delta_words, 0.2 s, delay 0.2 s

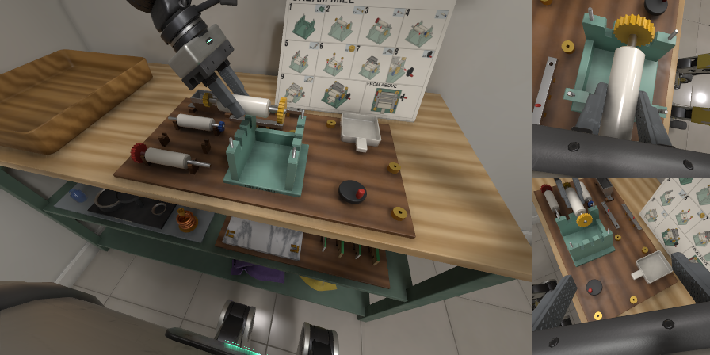R 260 19 249, -52 66 54, 52 -26 81, 110. L -47 209 354, 56 82 -14, -24 0 -97, 33. Base. Head 14 50. Camera 1165, 0 77 64, 100 0 0

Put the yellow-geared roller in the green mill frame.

R right 0 L right 46 down 16 near 14 tipaway 0 close 31 B500500500
